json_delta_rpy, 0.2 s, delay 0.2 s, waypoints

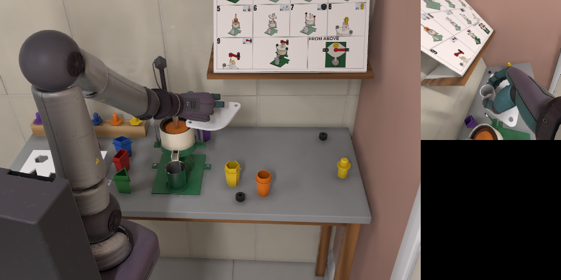R 520 -107 281, 83 9 -56, 12 -99 1, 30, tips 15 24 124, 24 69 126, 6 68 124, -10 43 56, -22 42 51. Base. Camera -479 -457 952, 75 26 -61, 29 -96 -5

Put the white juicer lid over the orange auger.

{"arm": {"position": {"x": 27.8, "y": 81.4, "z": 40.0}, "rotation": {"roll": 0.3, "pitch": 0.9, "yaw": -18.6}, "grip": 0.16, "thumb": {"thumb_x": 3.4, "thumb_y": 26.2, "thumb_z": -8.1}, "index": {"index_x": -1.9, "index_y": -15.1, "index_z": -4.2}, "middle": {"middle_x": 0.0, "middle_y": -10.3, "middle_z": -3.9}, "ring": {"ring_x": -0.1, "ring_y": -0.4, "ring_z": 0.1}, "little": {"little_x": 0.8, "little_y": -1.3, "little_z": 1.4}}, "base": {"forward": -0.6, "left": 0.6, "turn_left": 0.0}}
